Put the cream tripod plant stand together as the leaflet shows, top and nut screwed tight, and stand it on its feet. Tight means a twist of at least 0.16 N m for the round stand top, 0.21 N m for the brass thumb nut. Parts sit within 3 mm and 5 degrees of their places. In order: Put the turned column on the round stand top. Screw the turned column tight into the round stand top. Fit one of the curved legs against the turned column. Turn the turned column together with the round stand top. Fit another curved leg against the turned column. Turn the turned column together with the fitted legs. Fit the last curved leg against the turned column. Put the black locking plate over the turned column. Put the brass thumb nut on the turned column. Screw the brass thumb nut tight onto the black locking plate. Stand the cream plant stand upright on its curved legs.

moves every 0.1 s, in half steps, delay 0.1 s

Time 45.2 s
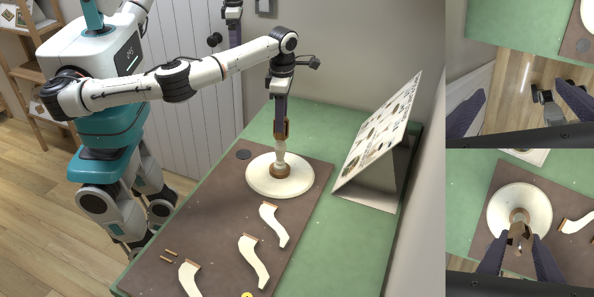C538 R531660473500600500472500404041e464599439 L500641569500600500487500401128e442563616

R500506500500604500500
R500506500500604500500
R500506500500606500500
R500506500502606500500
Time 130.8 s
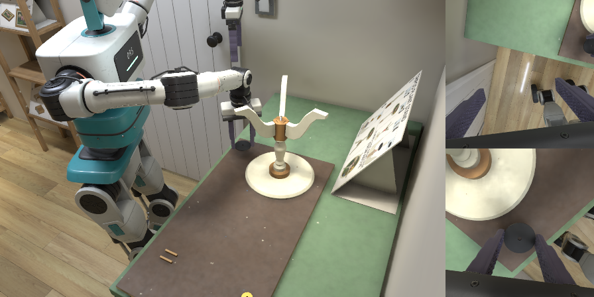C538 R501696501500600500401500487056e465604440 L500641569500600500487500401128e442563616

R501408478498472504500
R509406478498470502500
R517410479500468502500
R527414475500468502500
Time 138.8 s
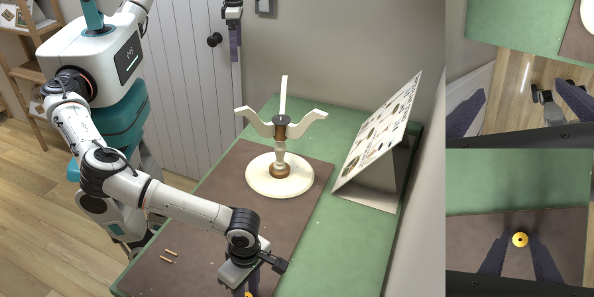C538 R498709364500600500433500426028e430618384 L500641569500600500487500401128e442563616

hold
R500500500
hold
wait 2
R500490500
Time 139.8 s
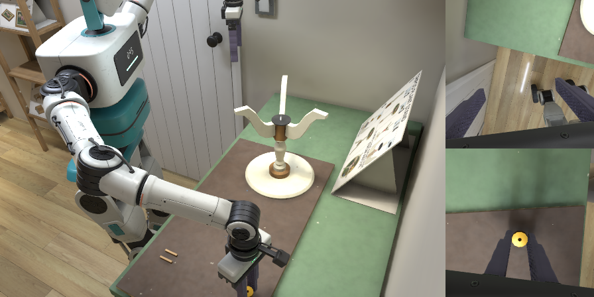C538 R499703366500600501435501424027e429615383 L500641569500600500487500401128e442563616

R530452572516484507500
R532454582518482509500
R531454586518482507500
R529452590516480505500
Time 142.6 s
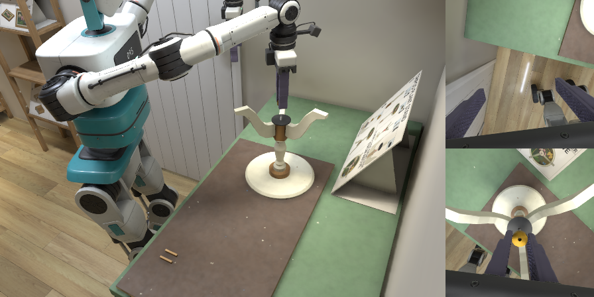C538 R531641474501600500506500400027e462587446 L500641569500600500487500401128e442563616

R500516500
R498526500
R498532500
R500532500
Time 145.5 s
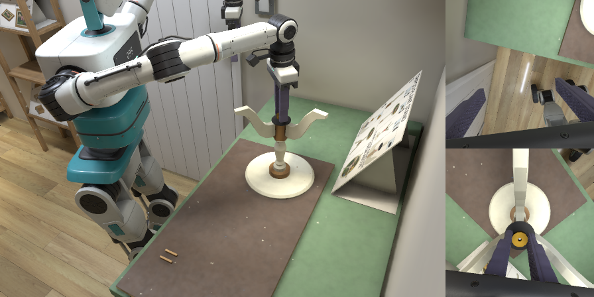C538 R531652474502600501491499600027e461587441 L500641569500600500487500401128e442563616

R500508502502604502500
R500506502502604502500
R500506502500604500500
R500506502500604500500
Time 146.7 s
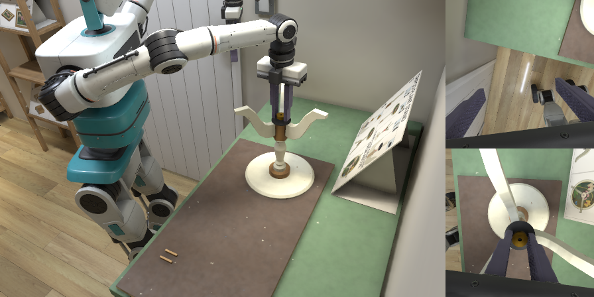C538 R530652473501600499577499436027e460583445 L500641569500600500487500401128e442563616

R500506502500504502500
R500502500500492502500
R500500500500454500500
R502500500500414498500
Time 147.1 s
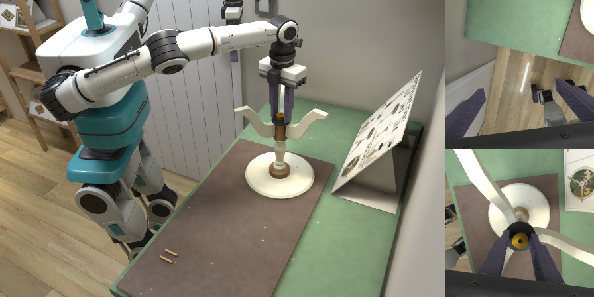C538 R530653474500600499572499431037e461583446 L501641569500600500487500401128e442563616

R502500500500398500500
R500500500498394500500
R500500500498394500500
R500500500500394500500
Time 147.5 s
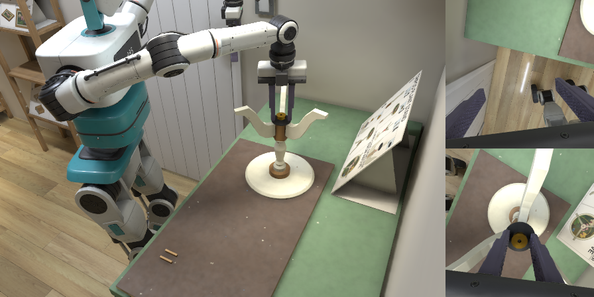C538 R531653474501600500600499496037e461584444 L501641569500600500487500401128e442563616

R500500500500394500500
R500500500498394500500e496500496
R500500500498394500500
R500498502500394500500
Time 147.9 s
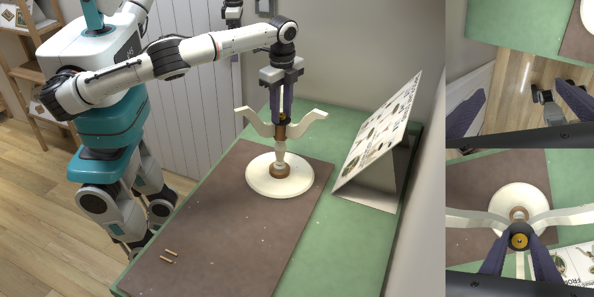C538 R531653474501600500571499571037e461586443 L500641569500600500487500401128e442563616

R500500500500394500500
R500500498500394500500
R500500500498394500500
R500500500498394498500
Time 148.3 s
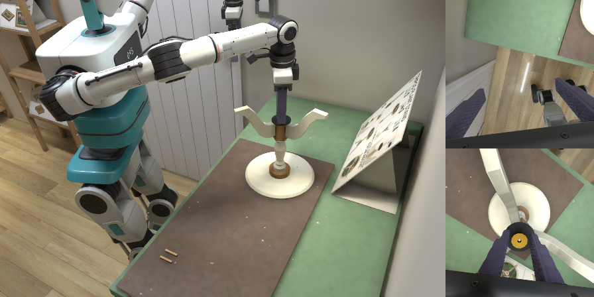C538 R530653474501600501496499600037e462587442 L500641569500600500487500401128e442563616

R500500502500392500500
R500500500500394500500
R500500500500394500500
R500500500498394500500
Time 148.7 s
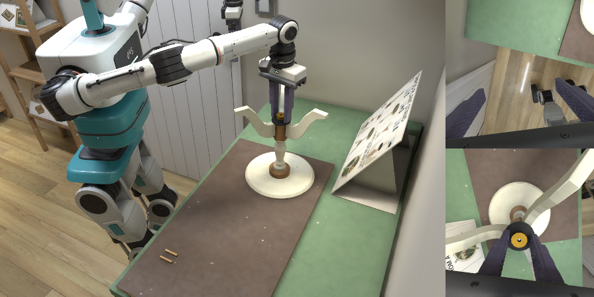C538 R530653474501600501424500565037e462589441 L500641569500600500487500401128e442563616

R500500500498394500500
R500500500498394500500
R500500500498394500500e500500504
R500500500500394500500
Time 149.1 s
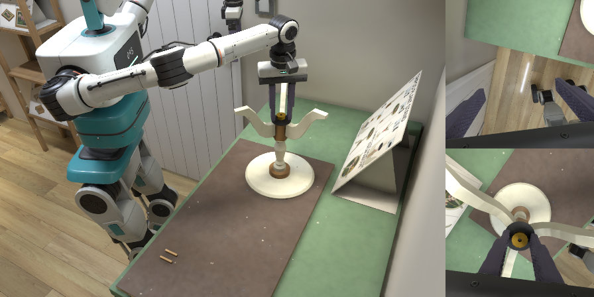C538 R531653474501600500401501489037e463591441 L500641569500600500487500401128e442563616

R500498500500394500500
R500500500498394500500
R500500500498394500500
R500500500498394500500
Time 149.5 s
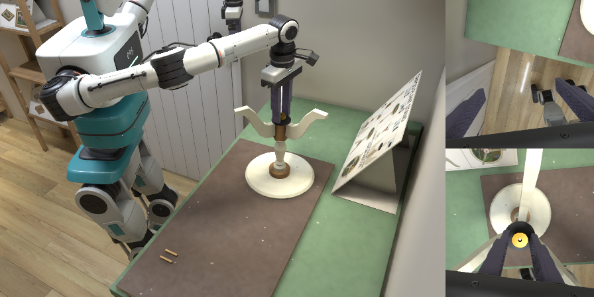C538 R531653474501600500441501420037e463591441 L500641569500600500487500401128e442563616

R500500500498394500500
R500500500498400500500
R500500500500438500500
hold
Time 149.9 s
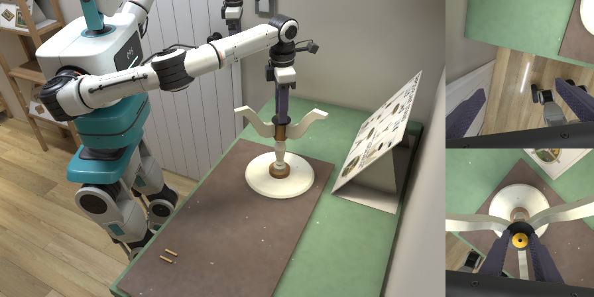C538 R531653474501600500517500401037e463592441 L500641569500600500487500401128e442563616

R500500500500498500500
R500500500500500500463
hold
R500498500
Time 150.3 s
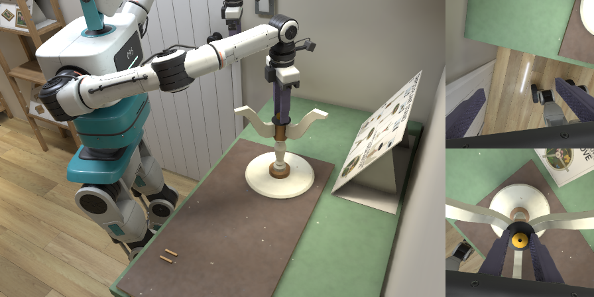C538 R531653474501600500526500403037e463593441 L500641569500600500487500401128e442563616

hold
hold
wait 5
R498498502500546500500
R498500502500592500500
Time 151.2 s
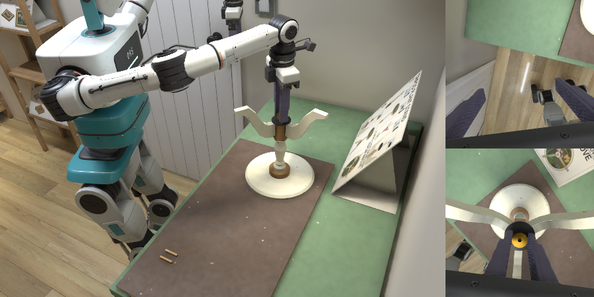C538 R531653474501600500520500402027e463593441 L501641569500600500487500401128e442563616

R498502502502606500500e500492502
R498502502502606500500
R498502502502606500500
R498502502502606500500
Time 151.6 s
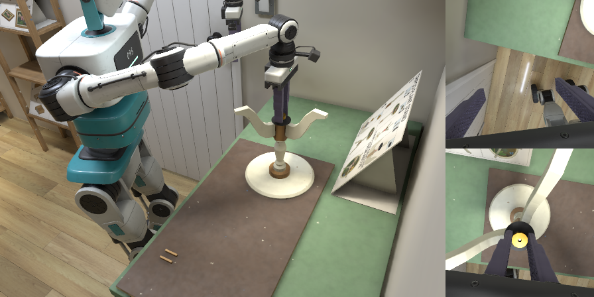C538 R530653474501600500443500418027e463591441 L500641569500600500487500401128e442563616

R498502502502606500500
R500502502502606500500
R500502502504606500500
R500502502504606500500
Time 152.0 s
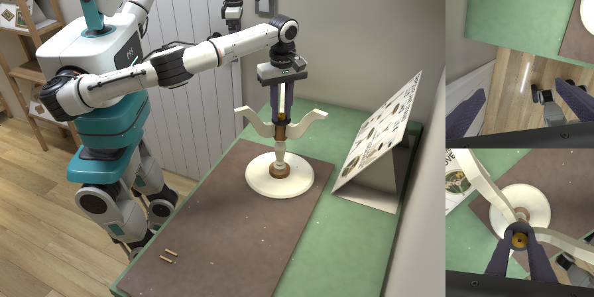C538 R530653474501600500401501486027e463591441 L500641569500600500487500401128e442563616

R500502502502606500500e498490500
R500502502502606500500
R500502502502606500500
R500502502502606500500
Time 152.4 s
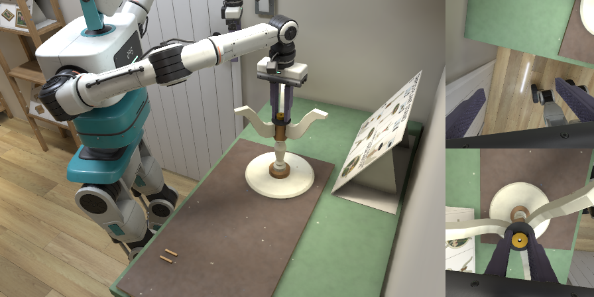C538 R531653474501600501422500563027e462589441 L500641569500600500487500401128e442563616

R500502502502606500500
R500502502502606500500
R500502502502606500500
R500502502502606500500
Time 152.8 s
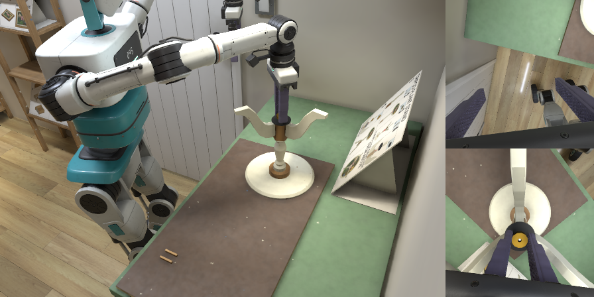C538 R531653474502600500493500600027e462588441 L500641569500600500487500401128e442563616

R500502502502606500500e498490508
R500502502502606500500
R500502502502608500500
R500502502504608500500
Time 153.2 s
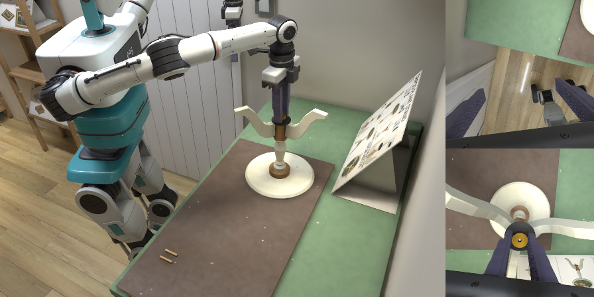C538 R530653474502600500568499573027e461586442 L500641569500600500487500401128e442563616

R500502502504606500500
R500502500502606500500
R500502500500606500500
R500502500500606500500
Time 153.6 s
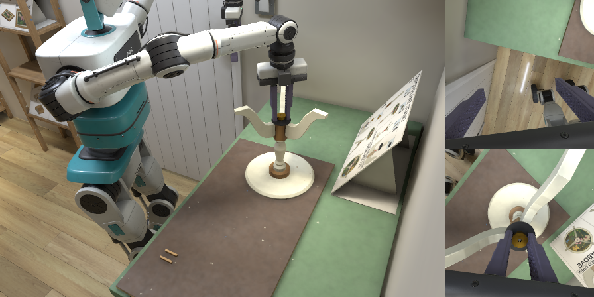C538 R530653474501600500600499509027e461585443 L500641569500600500487500401128e442563616

R500502500502606500500e497490510
R500502500502598500510
R500502500500560500500
R500502500500520500500
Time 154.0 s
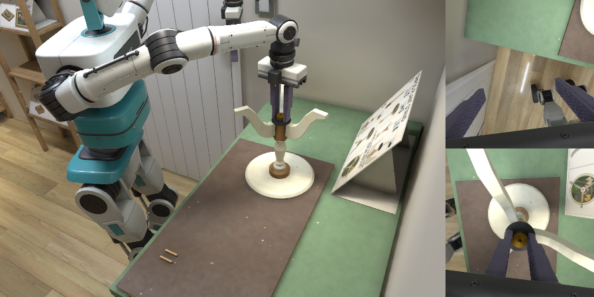C538 R530653474501600500573499432027e460583445 L500641569500600500487500401128e442563616

hold
R500500500500492500500
R500500500500454500500
R500500500500414500500
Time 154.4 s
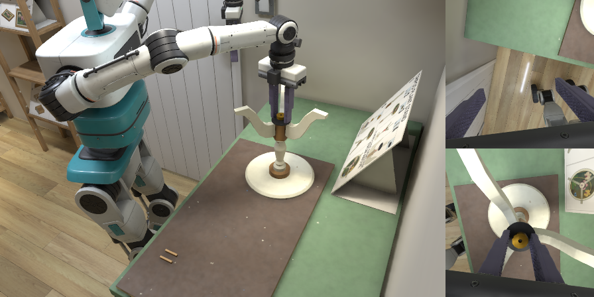C538 R530653474501600500575499434037e460583446 L500641569500600500487500401128e442563616

R500500498498398500500
R500500498498394500500
R500500500498394500500
R500500500500394500500
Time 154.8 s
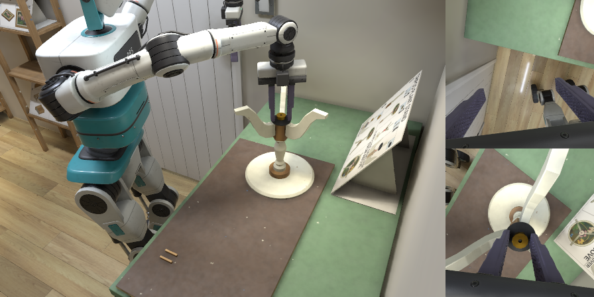C538 R530653474501600500600499507037e461584444 L500641569500600500487500401128e442563616

R500500500500394500500
R502498500498394498500
R502498500498394498500
R500500500500394500500
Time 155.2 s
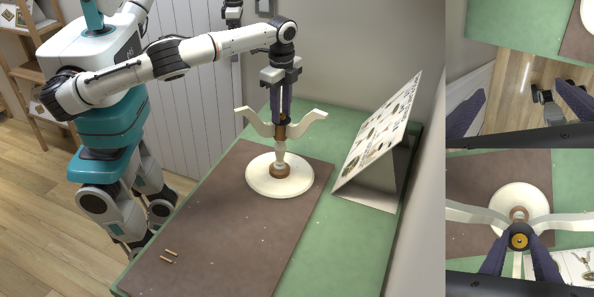C538 R530653474502600500563499578037e461586442 L500641569500600500487500401128e442563616

R500500500500394500500e500502498
R500500500498394500500
R500498502498394500500
R500500500498394500500
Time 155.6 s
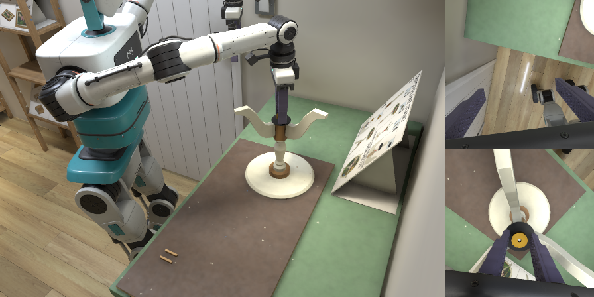C538 R530653474501600501486500599037e461587441 L500641569500600500487500401128e442563616

R500500500500394500500
R498500500500394500500
R500500500498394500500
R500500500498392500500
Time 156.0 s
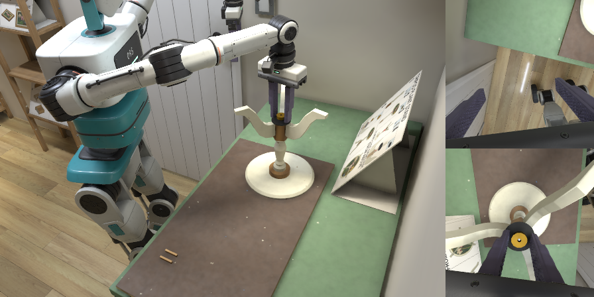C538 R530653474501600501418500557037e462589441 L500641569500600500487500401128e442563616

R500500502500394500500
R500500500500394500500
R500500500498394500500
R500500498498394500500
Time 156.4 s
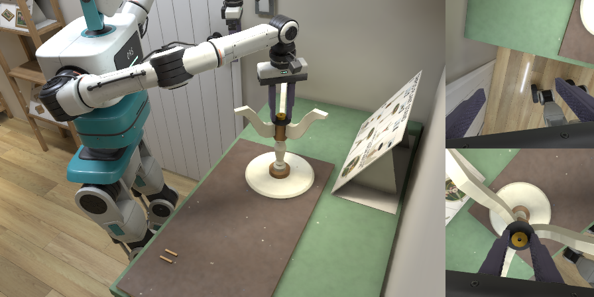C538 R530653474500600501402501478037e462591441 L500641569500600500487500401128e442563616

R500500500498394500500
R500500500498394500500e500500502
R500500500500394500500
R500498500500394500500
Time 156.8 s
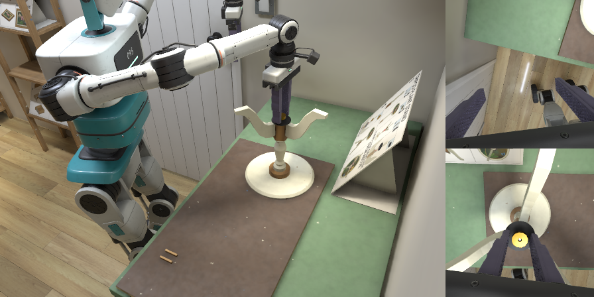C538 R530653474500600500449500414037e463592441 L500641569500600500487500401128e442563616

R500500500498394500500
R500500500498400500500
R500500500500438500500
hold
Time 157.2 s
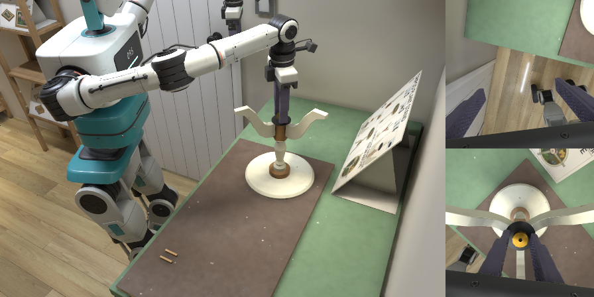C538 R530653474500600500522500402037e463592441 L500641569500600500487500401128e442563616

hold
R500500500498500500463
hold
hold
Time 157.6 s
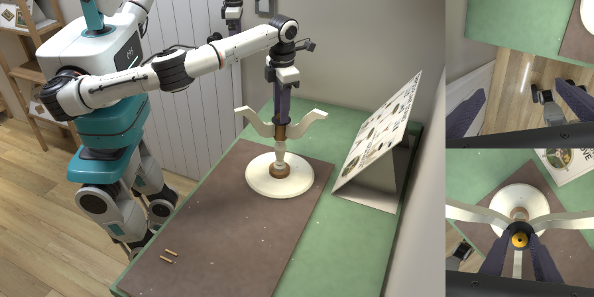C538 R530653474501600499526499403037e463593441 L500641569500600500487500401128e442563616

hold
hold
hold
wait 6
R500502500502546500500
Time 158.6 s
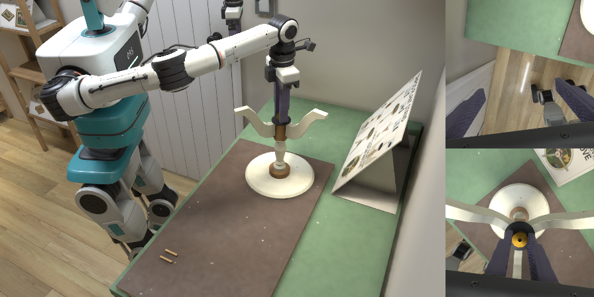C538 R530653474501600499525499403027e463593441 L500641569500600500487500401128e442563616

R500504500502592500500
R500506500502606500500
R500506500502606500500e498492500
R500506500502606500500
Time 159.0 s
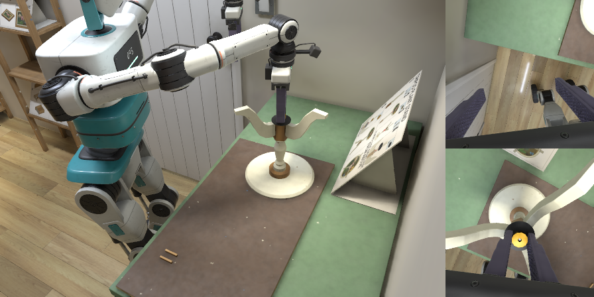C538 R530653474501600500471500404027e463592441 L500641569500600500487500401128e442563616

R500506500502606500500
R500506500502606500500
R500506500502606500500
R500506500502606502500
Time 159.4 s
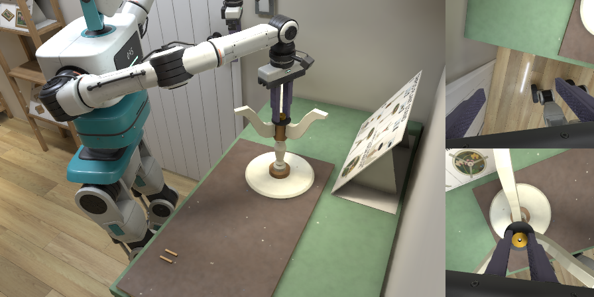C538 R530653474501600500410501456027e462591441 L500641569500600500487500401128e442563616

R500506500502606502500
R500506500502606500500
R500506500500606500500
R500506500500606500500
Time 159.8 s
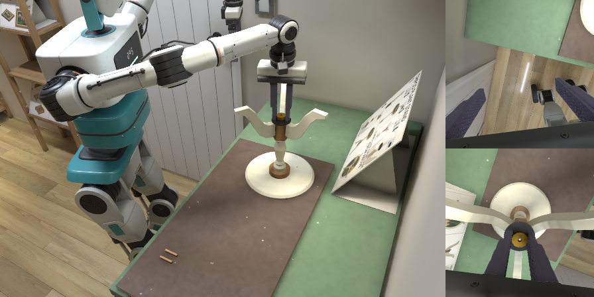C538 R531653474501600501407500536027e462590441 L500641569500600500487500401128e442563616

R500506500502608500500e498488500
R500506500502608500500
R498506500502606500500
R500506500502606502500
